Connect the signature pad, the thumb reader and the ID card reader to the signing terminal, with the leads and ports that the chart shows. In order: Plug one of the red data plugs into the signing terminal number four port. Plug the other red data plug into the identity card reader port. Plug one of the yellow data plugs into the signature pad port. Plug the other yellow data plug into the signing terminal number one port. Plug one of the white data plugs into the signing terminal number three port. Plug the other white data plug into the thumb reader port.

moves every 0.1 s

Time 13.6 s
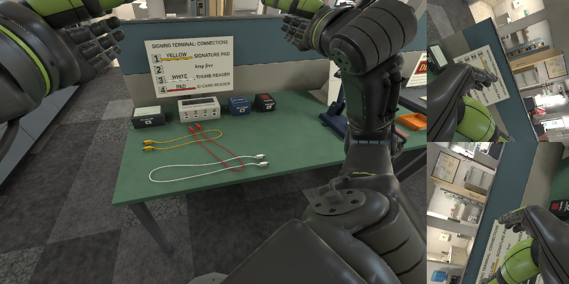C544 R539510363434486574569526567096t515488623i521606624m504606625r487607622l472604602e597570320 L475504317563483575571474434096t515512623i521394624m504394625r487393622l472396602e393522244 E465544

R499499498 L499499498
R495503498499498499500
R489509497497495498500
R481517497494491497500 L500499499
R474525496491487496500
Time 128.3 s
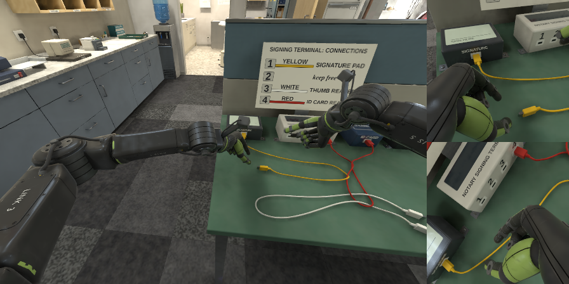C539 R567580361433556550573564526015t515526624i515569625m506543574r490540566l479539559e623550269 L532597351560580490485500401016t515475624i515431626m507457574r490460566l478461559e424564314 E505539

Le506531496
Le505520497
hold
hold
R503498496499497502500 L506505498
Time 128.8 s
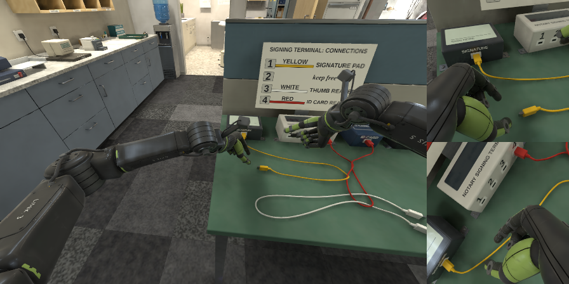C539 R567580361433555549572564527015t515526624i515569625m506543574r490540566l479539559e623550269 L533598351560580491485500401016t515475624i515431626m507457574r490460566l478461559e426573313 E505539

R508497493499493505500 L512510497500499500500
R514496490498488507500 L515511496
R518495488497485509500 L515510496501499500500
R519494487497484510500 L513510497
R518494487497484510500 L512510497
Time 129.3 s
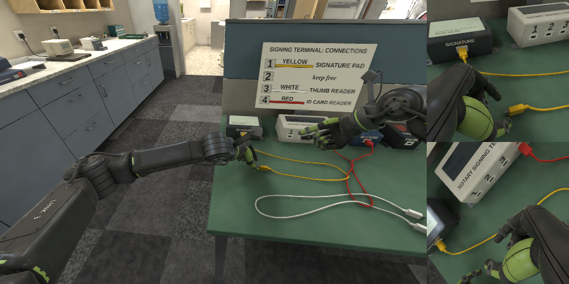C539 R575577355415545528553575539015t515526624i515569625m506543574r490540566l479539559e627553261 L541604350560580492486500401016t515475624i515431626m507457574r490460566l478461559e432577313 E505539

R517495488497483510500 L508508498
R516495488497484509500 L505507499t500495500i500507500
R508497489498486508500 L504506499
R499500492498489506500 L504505498i501507499
R486504495499494503500 L502503498t500496500i501507499
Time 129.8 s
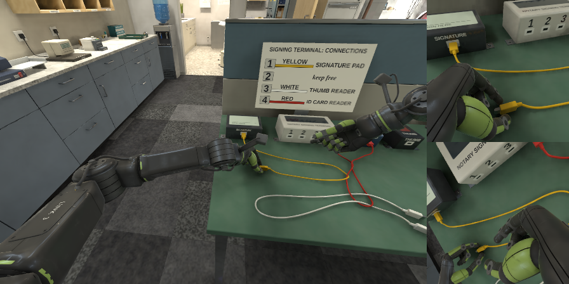C539 R579576349406533504531583546015t515526624i515569625m506543574r490540566l479539559e628555260 L544608349560580492486500401007t515470624i516438625m507457574r490460566l478461559e436579313 E505539

R476507498500497501500 Li501506500
R476507499 Lt499496500
R482505500 L499500500t499496500i500505500
R490502499 Lt499495500i501506500
R496500499 Lt499497500i501506500
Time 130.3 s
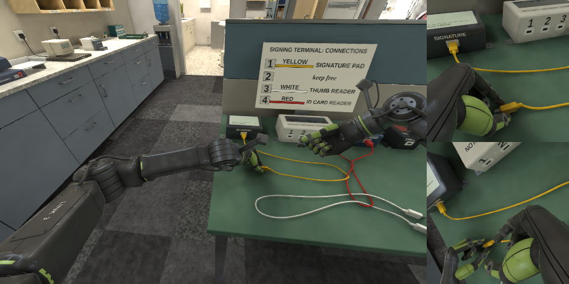C539 R570579348405533502530583547015t515526624i515569625m506543574r490540566l479539559e627557262 L544608349560580492486500401001t516467625i516445627m507457574r490460566l478461559e436580313 E505539

Lt499494498i501505498
L499499500t500489496i502510495m500500497r500500497l501500498
L499493499t500484494i502514493
L499486499t500487496i502511495m500500497r500500497l501499497
L500478499502501499500t500493498i501507498m500500497r500500497
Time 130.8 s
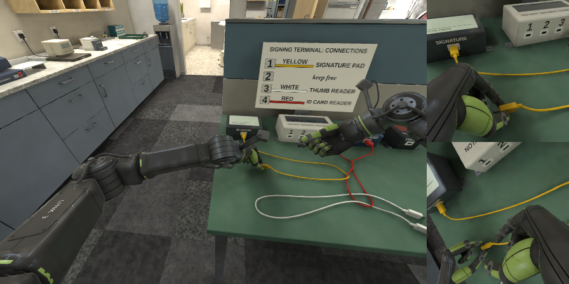C539 R571579348405533502530583546015t515526624i515569625m506543574r490540566l479539559e627557262 L544604349560580492486501401000t515465624i517445625m507457571r490460563l479460556e436578313 E505539

L502474500504502498500t501495498i501506498m500500497l500500498
L504475500508505497500m500500497r500500497l500500498
L507479500512508497500m500500497l500500498
L507481500515509496500m500500497r500499498l500499498
L508482500515509495500
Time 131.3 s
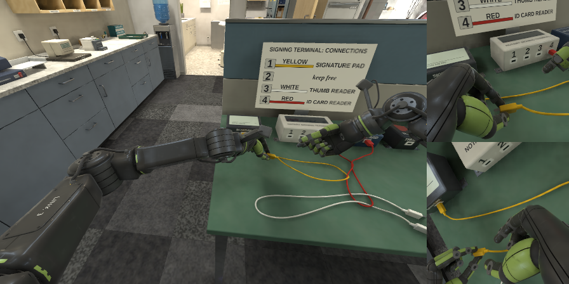C539 R571579348405533503530583546015t515526624i515569625m506543574r490540566l479539559e627557262 L548593350564577500474521406000t516466624i516446625m507456566r491459559l479459553e435575314 E505539

L508483500514509495500t501493498m500499499r499499499
L508483500514509495500t501493499r499499499
L507483500515509495500
L507484500515509496500
L506486500512507496500
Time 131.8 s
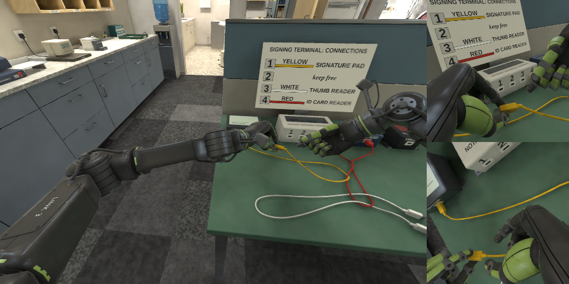C539 R571579348405533503530583546015t515526624i515569625m506543574r490540566l479539559e627557262 L553584350571570508462548421001t516466624i516445625m507455565r490458558l478459553e434575314 E505539

L504489500508505497500
hold
L500497499501501499500
L499499499
hold
R498499499
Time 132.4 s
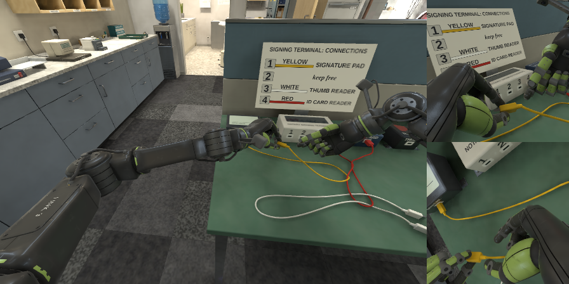C539 R571579348405533503530583546015t515526624i515569625m506543574r490540566l479539559e627557262 L554582350573568509461552424001t516466624i516445625m507455566r490458558l478459553e434575314 E505539

R491501499502500501500
R483502499504500501500
R480503499504501501500
R481503500504501501500e500500500
R484503500503500501500
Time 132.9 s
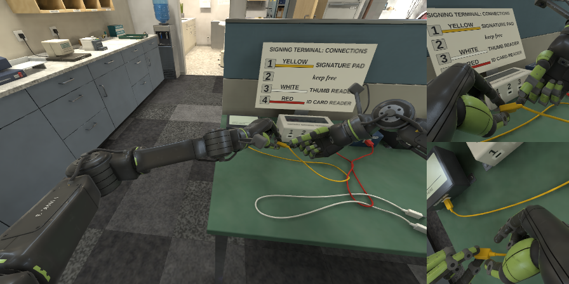C539 R563581349405531505529581551015t515526624i515569625m506543574r490540566l479539559e627558261 L554582350573568509461552424001t516466624i516445625m507455566r490458558l478459553e434575314 E505539

R487502500502500500500t500505500i499496500 Lt502494498i501506498
R489502499
R490501499t500505500i500496500
Rt500504500i500495500
R497500499t500504500
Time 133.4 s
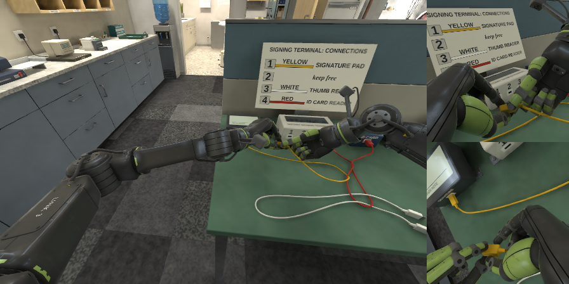C539 R558582349405530505529580552007t515531624i515564625m506543574r490540566l479539559e627558263 L554582351573568509461552424001t516466624i516445625m507455566r490458558l478459553e434575314 E505539

Rt500504500i500495500
Rt500499500i501495500
Rt501504499i501496499
Rt501510497i501491497m500500497r500500498l500500498
Rt501516495i502486495r500500497l501500497
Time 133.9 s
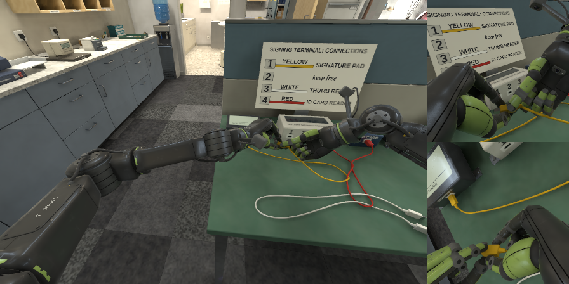C539 R558583349405530505529580552005t515532625i516560625m506544573r490540565l479539559e627558263 L554582350573568509461552424001t516466624i516445625m507455566r490458558l478459553e434575314 E505539

Rm500500497
Rm500500497r500500497l501501497
Rm500500497r500500497
Rm500500497l500500498
Rm500500497r499500497l500500498
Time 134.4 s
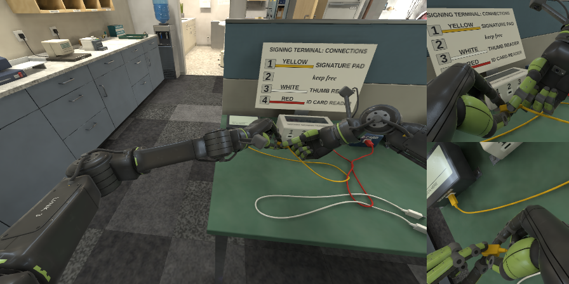C539 R558583349405530505529580552004t515533624i516560625m506544568r490540560l479540554e626558263 L554582350573568509461552424001t516466624i516445625m507455566r490458558l478459553e434575314 E505539

hold
Rm500500497r500501497l500501498
Lt502495499i501504499
Rm500500497r500501498l500501498 Lt500498500i500501500
Lt500501500i500499500
Lt500503500i499497500
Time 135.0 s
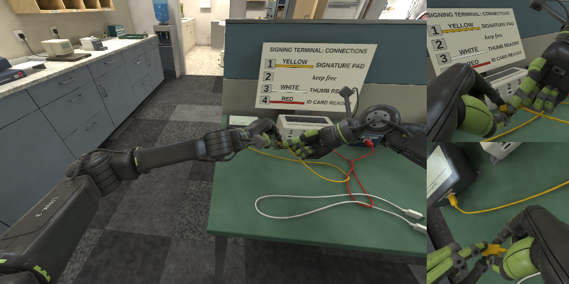C539 R558583349405530505529580552004t515533624i516560625m507544563r490541557l478541551e626558263 L554582350573568509461552424003t516467625i516444626m507455566r490458558l478459553e434575314 E505539

Rm500501499r499502499l500501500 Lt500505500i499495500
Lt500510500i499488500m500501503r500500502l500501502
Lt499506500m500502504l500502503
Lm500500503r500501506l500501502
Lm500500502l500500502
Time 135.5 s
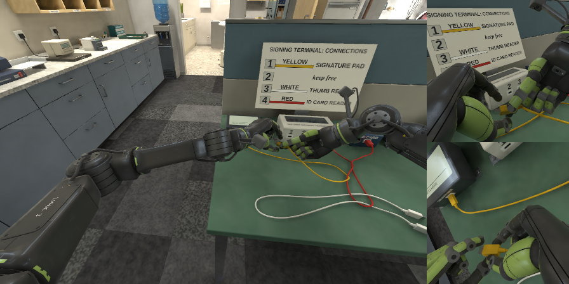C539 R558583349405530505529580552004t515533624i516560625m507545563r490543556l478542551e626558263 L554582350573568509461552424016t515475624i515432626m507456569r490459562l478460556e434575314 E505539

Lm500500502r500501505l501500502
Lt500499500r500500502
Lm500500502r500500501l500500502
L498498499m499500502r500500501l500500502
L495494499m499500502
R500498500 L490490498m500500502
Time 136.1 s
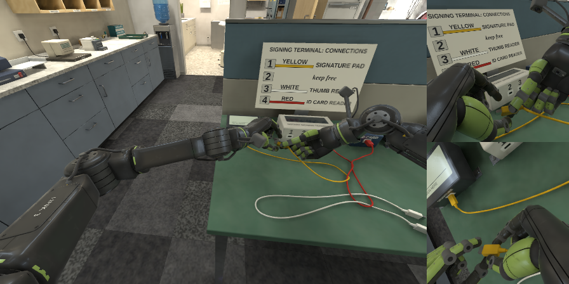C539 R558583349405530505529580552004t515533624i516560625m507545563r490543556l478542551e626558263 L553581350573568509461552424015t515475624i515431626m506457573r490460566l478461559e434575314 E505539

R501499500501503498500 L484485497
R502500501503506495500 L480480497
R504501502504509492500 L478473497m500499501
R506501503505512490500 L478468498
R507502504505513489500 L478464500
